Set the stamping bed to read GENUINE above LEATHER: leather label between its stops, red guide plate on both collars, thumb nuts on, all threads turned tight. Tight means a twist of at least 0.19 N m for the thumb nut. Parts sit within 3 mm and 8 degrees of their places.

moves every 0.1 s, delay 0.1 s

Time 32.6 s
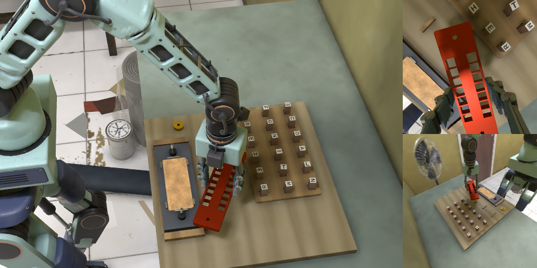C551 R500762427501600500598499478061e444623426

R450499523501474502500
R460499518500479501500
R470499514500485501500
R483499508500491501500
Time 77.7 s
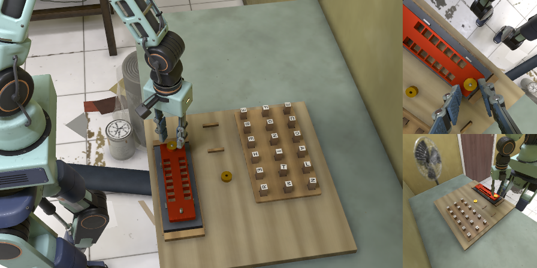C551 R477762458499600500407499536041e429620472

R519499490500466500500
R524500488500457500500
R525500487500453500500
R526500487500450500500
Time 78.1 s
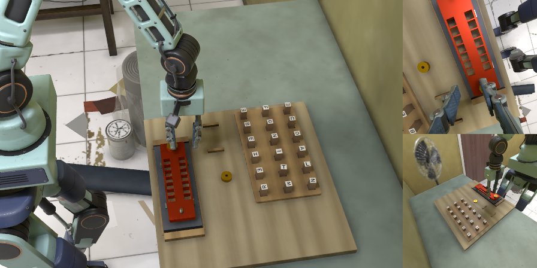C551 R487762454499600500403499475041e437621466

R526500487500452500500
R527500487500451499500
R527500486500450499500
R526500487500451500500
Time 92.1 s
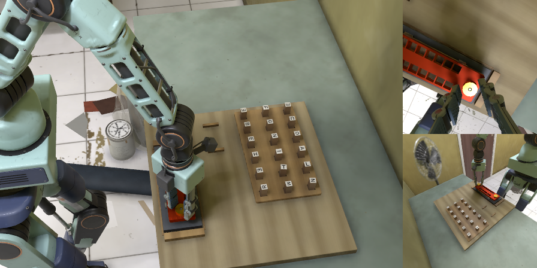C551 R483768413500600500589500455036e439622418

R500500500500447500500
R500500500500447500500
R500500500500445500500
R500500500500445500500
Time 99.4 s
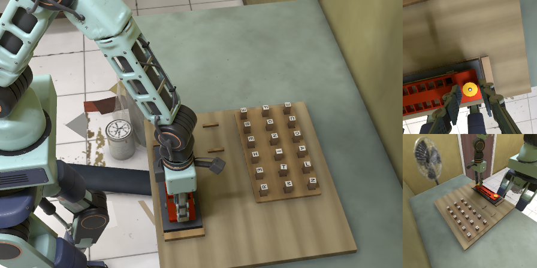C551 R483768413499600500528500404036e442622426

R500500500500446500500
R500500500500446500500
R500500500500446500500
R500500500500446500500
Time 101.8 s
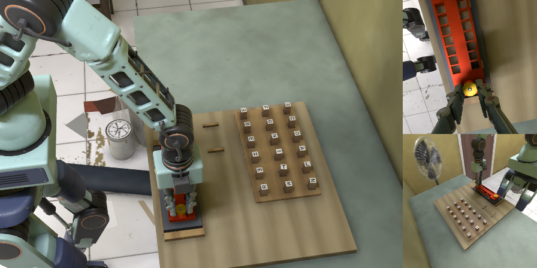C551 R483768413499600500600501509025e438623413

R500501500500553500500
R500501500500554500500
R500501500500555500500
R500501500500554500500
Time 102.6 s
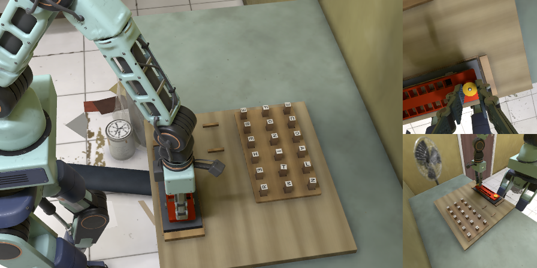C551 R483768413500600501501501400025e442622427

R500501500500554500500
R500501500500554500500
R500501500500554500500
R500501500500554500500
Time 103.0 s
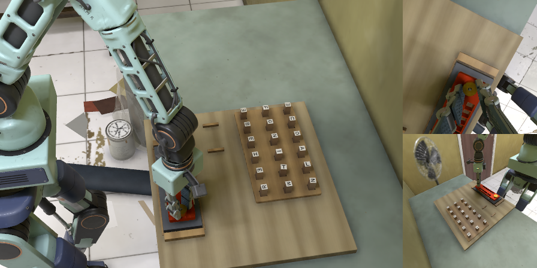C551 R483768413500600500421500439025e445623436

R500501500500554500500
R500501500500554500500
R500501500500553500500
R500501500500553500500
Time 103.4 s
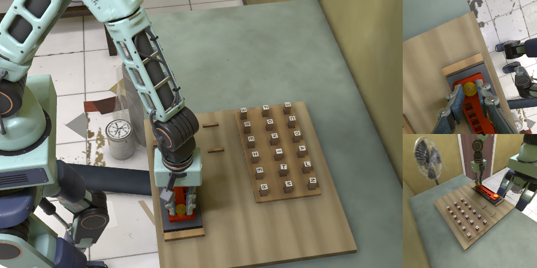C551 R483768413499600500400499508025e447624442

R500501501500555500500e508507522
R500501500500553500500
R500501500500554500500
R500501500500553500500
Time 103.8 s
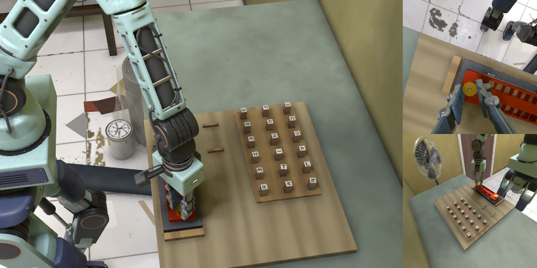C551 R483768413499600500446499584025e451627453

R500501500500553500500
R500501500500554500500
R500501500500549500510
R500501500500536500500
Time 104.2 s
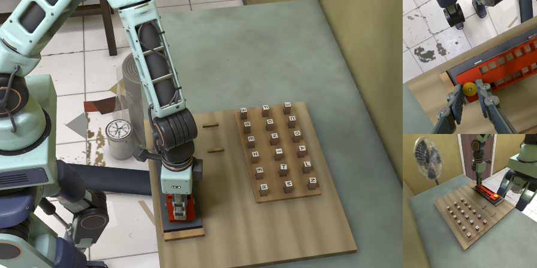C551 R483768413500600500524500597025e453632461

R500500500500522501500
R500500500500510501500
R500500501500503500500
R500500500
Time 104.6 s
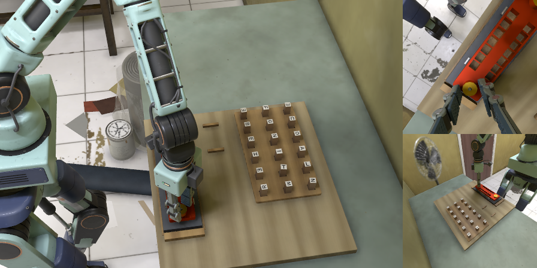C551 R483768413499600500551500586035e454633464

hold
hold
hold
R500500500500493500500
R500500500500484500500
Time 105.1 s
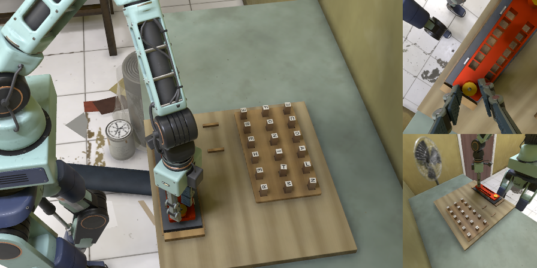C551 R483768413499600500551500586035e454633464

R500500500500469500500
R500500500500455500500
R500500500500448500500
R500500500500446500500
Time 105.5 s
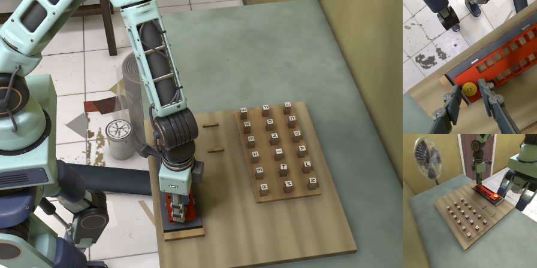C551 R483768413499600500509500600035e452630459

R500500500500446500500
R500500500500445500500
R500500500500447500500
R500500500500447500500
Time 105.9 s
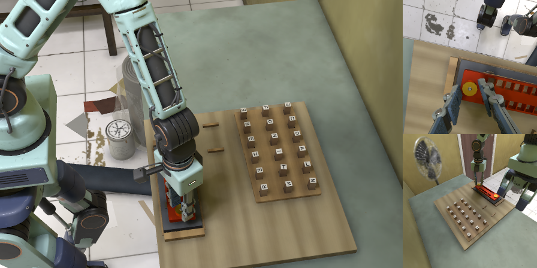C551 R483768413499600500426499567035e449626448

R499500500500446500500
R500500499500445500500
R500500500500447500500
R500500500500446500500
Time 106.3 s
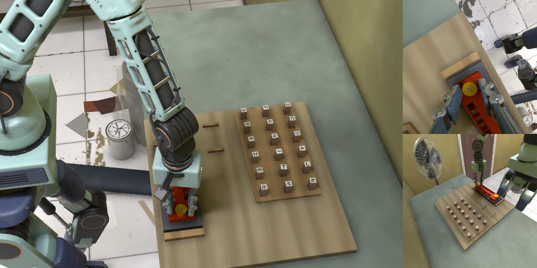C551 R483768413499600500400499501035e447624442

R500499500500447500500
R500500500500446500500
R500500500500446501500
R500500500500446501500
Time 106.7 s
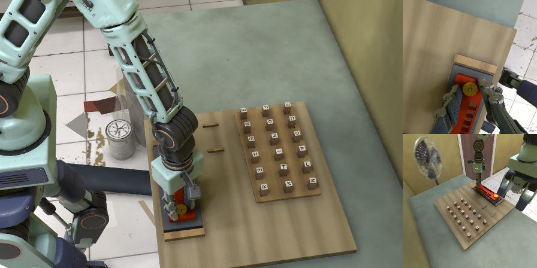C551 R483768413500600500431500427035e445622434

R500500500500447500500
R500500500500446500500
R500500500500447500500
R500500500500447500500
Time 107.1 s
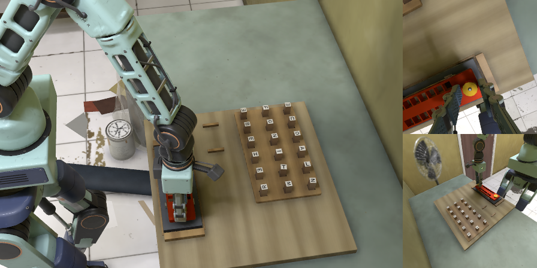C551 R483768413499600500508500400035e442622427

R500500500500446500500
R500500500500447500500
R500500500500447500500
R499500500500447501500
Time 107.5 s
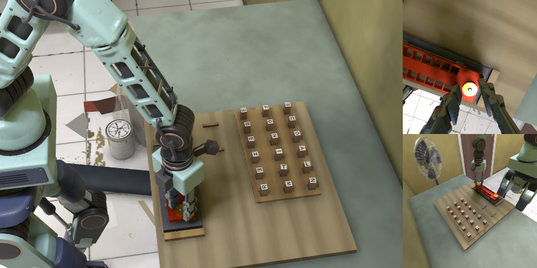C551 R483768413500600500584500446035e439622418

R499500500500447501500
R500500500500447500500
R500500500500445500500
R500500500500446500500
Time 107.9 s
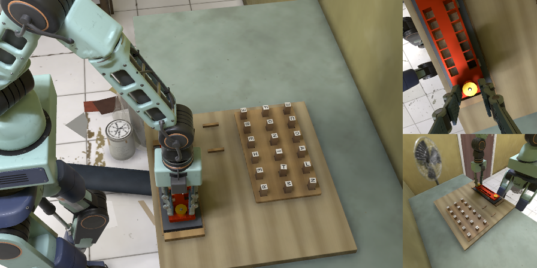C551 R483768413499600500597501525035e437623411

R501500500501447500500
R500500500501447500500
R500501500500446500500
R500501500500450500465
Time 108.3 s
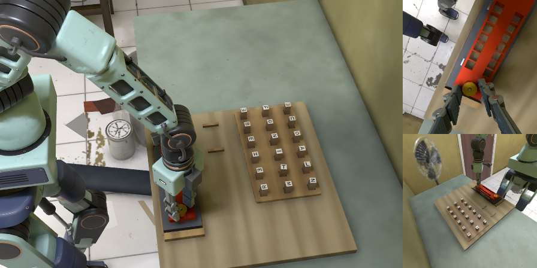C551 R483768413499600501547500588035e435626402

R500500500500464500500
R500500500500479500500
R499500500500497500500
R499500500500513500500
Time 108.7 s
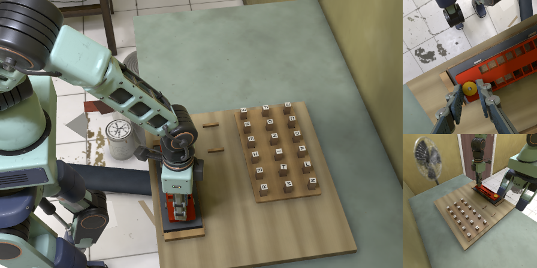C551 R484768413499600500504500600027e434627399

R499500500500531500500
R499500500500545500500
R499500501500552500500
R499500501500554500500
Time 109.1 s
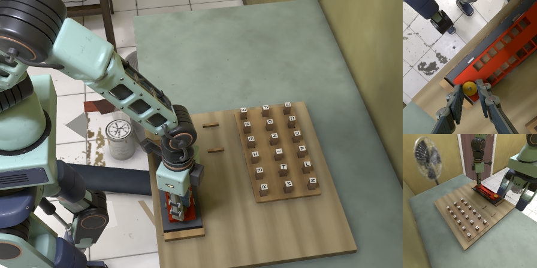C551 R484768413500600500543500590026e435626403

R499500501500554500500
R499500501500555500500
R500500501500555500500
R500500501500554500500
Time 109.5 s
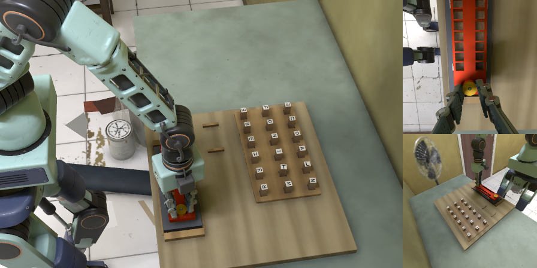C551 R483768413499600500598501520026e438623413

R500500501500555500500
R500500501500554500500
R500500501500555500500
R500500501500555499500
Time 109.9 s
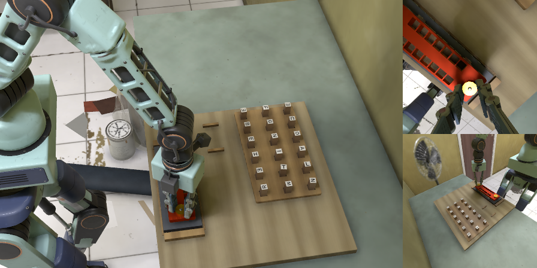C551 R483768413499600500587501450026e440622418

R501500501500553499500
R501500501500554500500
R501500501500553500500e507500520
R501500500500554500500
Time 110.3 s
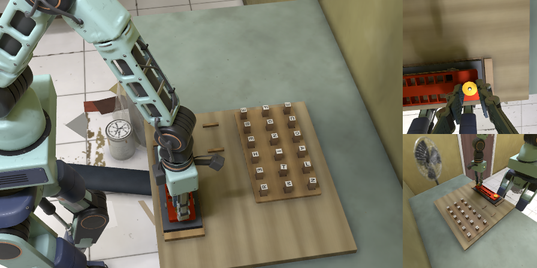C551 R483768413499600501521501402026e442622425

R501500500500554500500
R501500500500554500500
R501500500500553500500
R501500500500554500500
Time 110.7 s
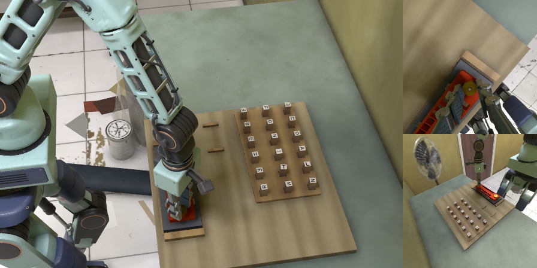C551 R483768413499600500435500424026e445622435

R501500500500554500500
R500500500500555500500
R500500499500555500500
R500500499500554500500
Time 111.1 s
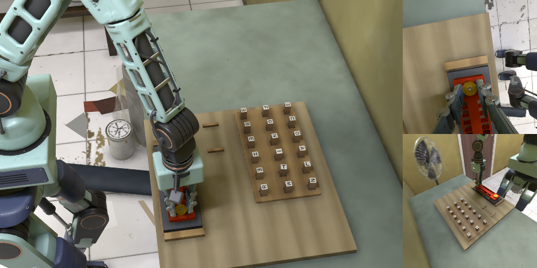C551 R483768413499600501401499487026e447624441

R500500500499553500500
R500500500499555500500
R500500500500553500500
R499500500500553500500
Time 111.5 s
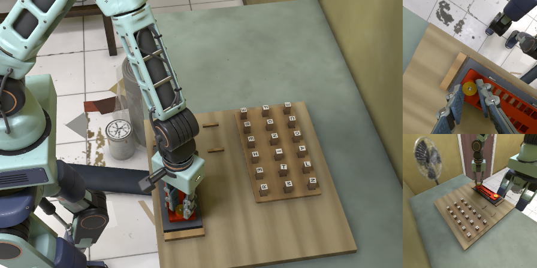C551 R483768413499600501431499572026e450627451

R499500500500553500500
R499500500500553501500
R499500500500554501500
R499500500500549500510
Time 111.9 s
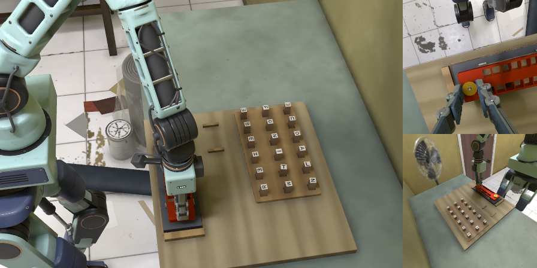C551 R483768413500600500505500600026e453631460

R499500500500537500509
R499500501500521501500
R501501500500510501500
hold
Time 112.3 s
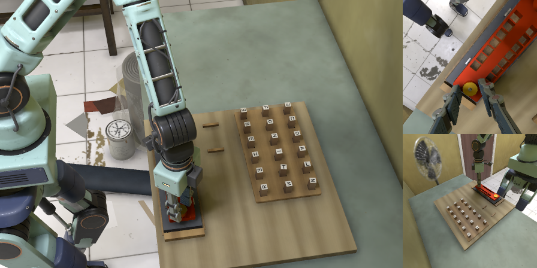C551 R483768413500600500549500587035e454633464

hold
R499500500500500500500
hold
hold
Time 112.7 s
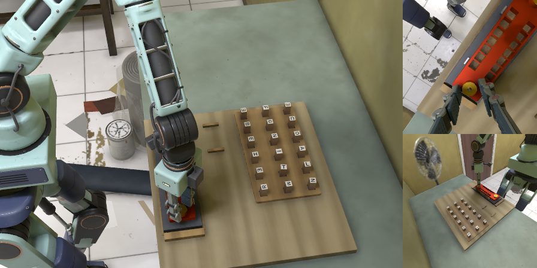C551 R483769413499600500551500586035e454634464

hold
R500500500500493500500
R500500500500484500500
R500500500500469500500
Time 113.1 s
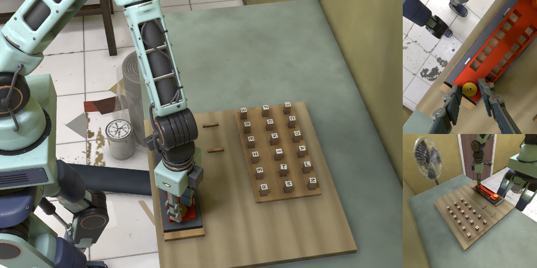C551 R483769413499600500541500591035e454633463

R500500500500455500500
R500500500500449500500
R500499500500447500500
R500499500500447500500
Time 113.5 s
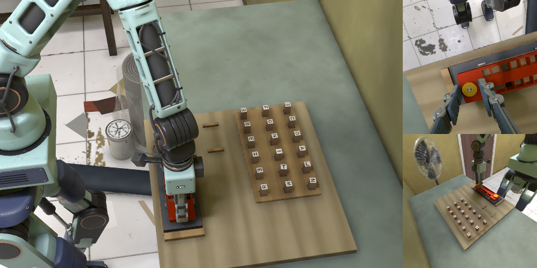C551 R483769413499600500469500595035e451628455

R500500500500447500500
R500500500500446500500
R500500500500447500500
R500500500500447500500
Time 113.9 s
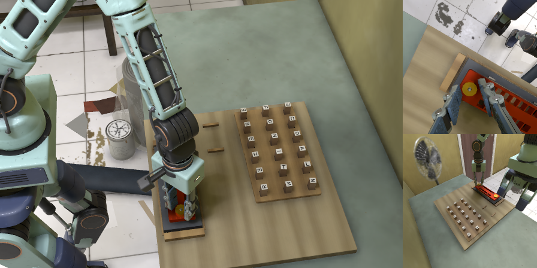C551 R483769413499600500414500551035e449626449

R500500499500447500500
R500500500500447500500
R500500500500448501500
R500500500500447501500
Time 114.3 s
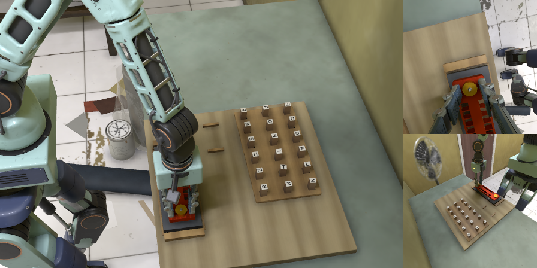C551 R483769413499600500404499472035e447623440

R500500500501447500500
R500500500501448500500
R500500500500451500465
R500500500500464500500
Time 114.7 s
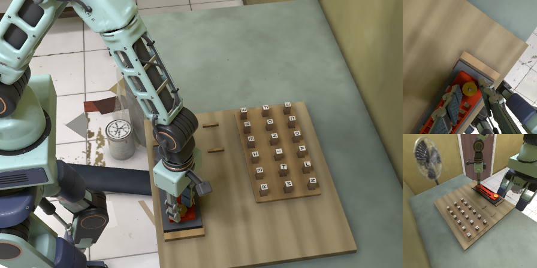C551 R483769413499600500461500408033e444622431

R500499500500479500500
R500499500500497500500
R500499500500512500500
R500500500500529500500
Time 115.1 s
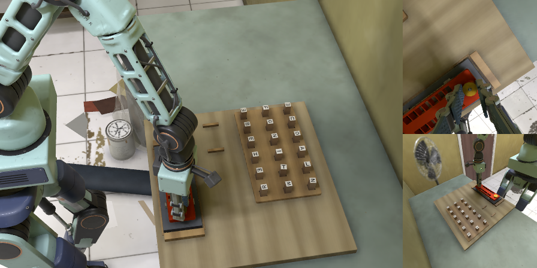C551 R483769413499600500471500404026e444622430

R500500500500544500500
R500500500500550500500
R500500500500550500500
R500500500500551500500
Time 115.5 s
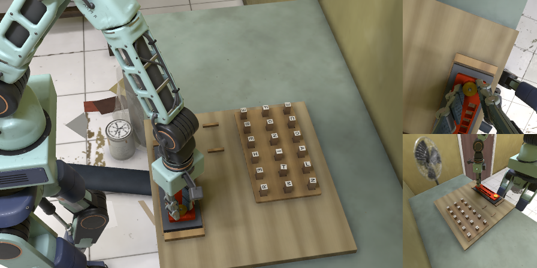C551 R483769413499600500415499447026e446623437

R500500500500552500500
R500500500500553500500
R500500500500551500500
R500500500500551500500
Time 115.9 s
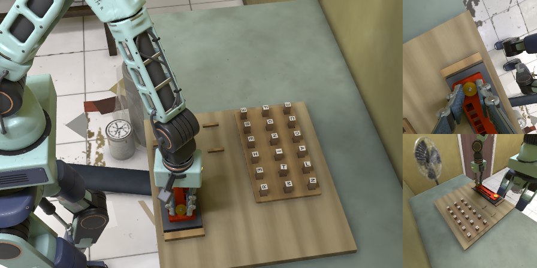C551 R483769413499600501403499522025e448625444

R500500500500548500500
R500500500499537500500
R500500500499524500500
R500500500500511500500
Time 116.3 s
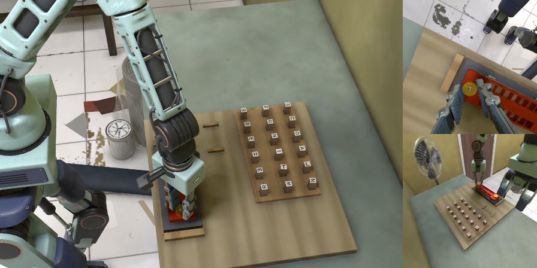C551 R483769413499600500426499567027e450626449

hold
R500500500500501500500
hold
R500500500500501500510
R500500500500501500509
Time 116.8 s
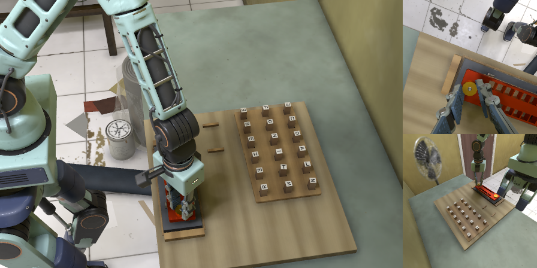C551 R483769413499600500430499571026e450626450

hold
hold
R500499500
R499496500
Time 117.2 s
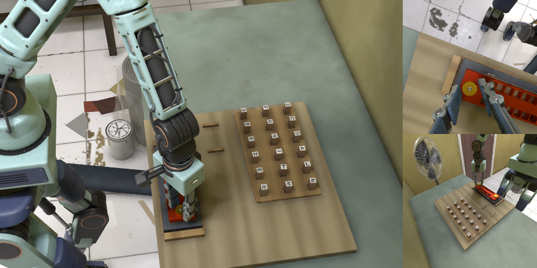C551 R483769413499600500430499572035e450626450

R500492500
R501487501500499500500
R504484504500498500491
R511489513500495500500
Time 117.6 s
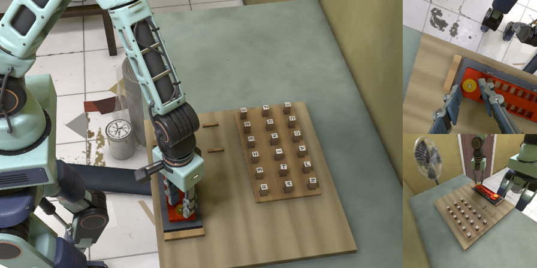C551 R484764413499600500429499571035e447624451

R519495523500491500500
R527500532500487501500
R533500539500484500500
R536500544500482500500
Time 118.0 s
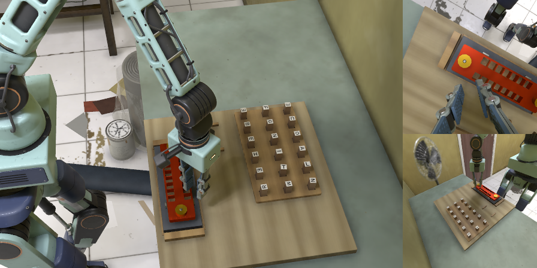C551 R495762427499600500417499556026e447626458

R535500543500483500500
R536500542500483499500
R537500544501482499500
R537501544501482500500
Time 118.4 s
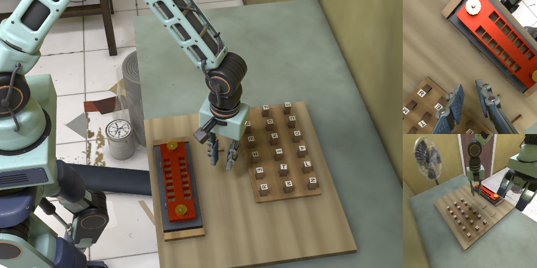C551 R509762443499600499406499535026e450630465

R537501544501482500500
R536500542500482499500
R536500543500482499500e513523516
R535503542501483499500
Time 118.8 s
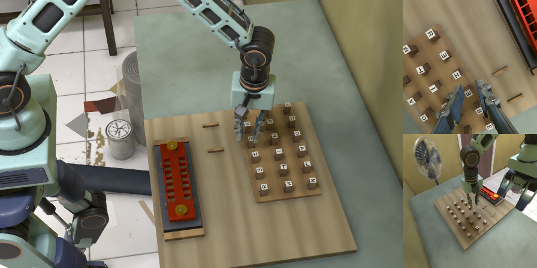C551 R527762465498600499400498505026e457641473

R533506539501484499500
R526508529501488499500
R517508520500492499500
R509506509500496499500
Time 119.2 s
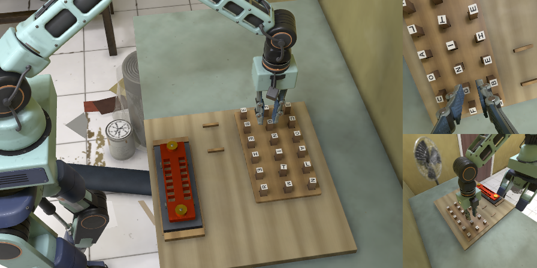C551 R538765478499600500401499487026e462649476

R503503503
hold
R500500500
hold
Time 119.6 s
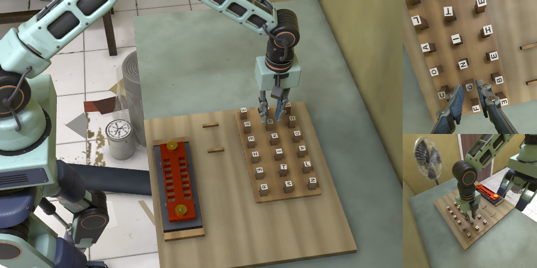C551 R539766479499600500401499485026e464652477

hold
R500505500
R500509500
R500512500
R500512500
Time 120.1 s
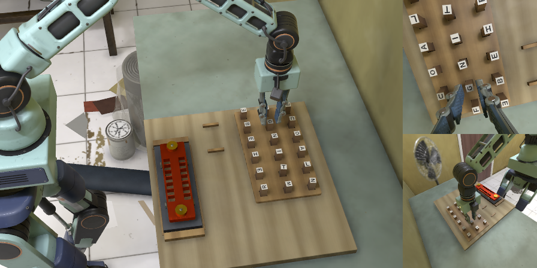C551 R539769479499600500401499485026e465654477

R500510500
R500506500
hold
R500501500
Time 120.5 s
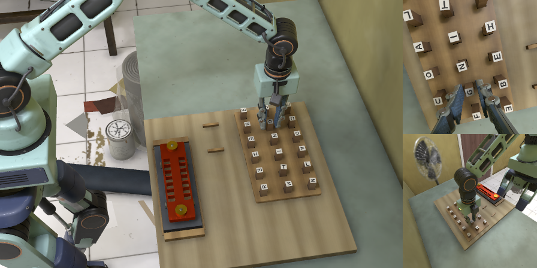C551 R539773479499600500401499485026e465655477

R501500500500500500474
hold
hold
hold
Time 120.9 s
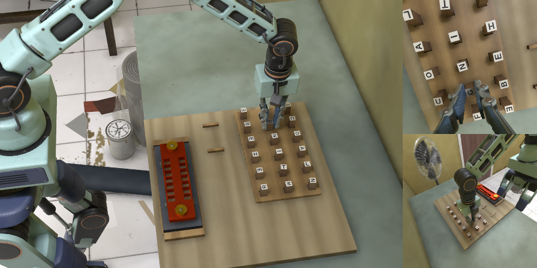C551 R539773479499600500401499485015e466656477

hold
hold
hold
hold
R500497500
